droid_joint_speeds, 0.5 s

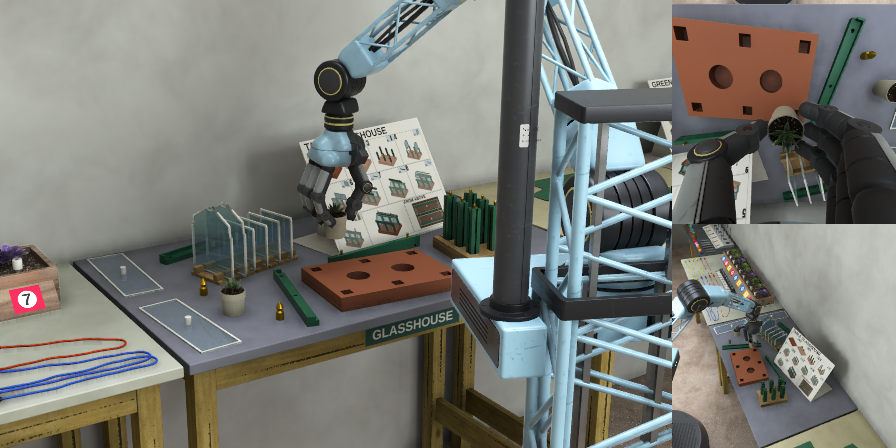R joints -8 34 34 103 -22 49 -59, 606 368 161, 0 3 -100, -35 94 3, 45, tips 0 -33 176, 30 27 177, 0 35 178, -30 27 177. Torso joints 470. Base. Camera -1418 648 792, 94 -13 -31, -14 -99 -1

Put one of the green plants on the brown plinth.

[0.37, -0.11, 0.01, 0.32, -0.01, -0.21, -0.21, 0.80, 0.000, -0.009, 0.002, 0.000, 0.003, 0.002, 0.000, 0.004, 0.002, 0.000, 0.003, 0.002, 0.000, 0.000, 0.000, 0.000]
